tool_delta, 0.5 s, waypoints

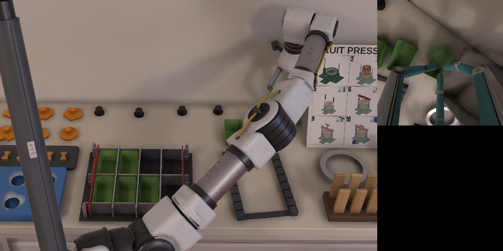R 326 1068 1289, 5 100 0, 100 -5 5, 16, tips 0 -15 199, 12 7 199, -13 7 200. Base. Camera 1980, 2 67 74, 100 -3 0

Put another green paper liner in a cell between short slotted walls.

R502502515499501500501t500500500i500500500m500500500 B500500500
